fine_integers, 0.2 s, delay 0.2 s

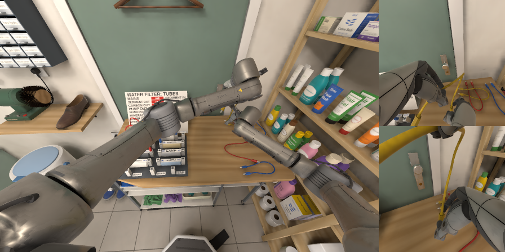R 760 -204 1005, 30 46 -83, 80 -60 -5, 13, tips 16 30 122, 18 72 124, 7 47 80, -11 43 71. L 753 -204 1175, 14 -31 -94, -91 -41 0, 0, tips 19 -44 122, 19 -60 123, 7 -48 68, -11 -47 60. Base. Head 3 43. Camera 140 3 1535, 72 5 -69, 6 -100 0
76035,-20419,100545,-24700,-12164,-7088,1301,1630,2999,12207,1763,7162,12380,666,4677,8012,-1080,4329,7147,75323,-20422,117473,24527,-15891,4350,0,1852,-4375,12234,1935,-5995,12338,718,-4849,6778,-1102,-4703,6028,0,0,0,609,7540

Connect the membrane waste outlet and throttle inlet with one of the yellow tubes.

75937,-20440,100551,-24695,-12166,-7088,246,1776,3727,12208,1845,6366,12388,657,4672,7931,-1079,4332,7196,75328,-20435,117475,24529,-15893,4348,0,2231,-7277,10690,2488,-3407,10590,720,-4772,6792,-1101,-4711,6030,-4,3,-1,605,7541
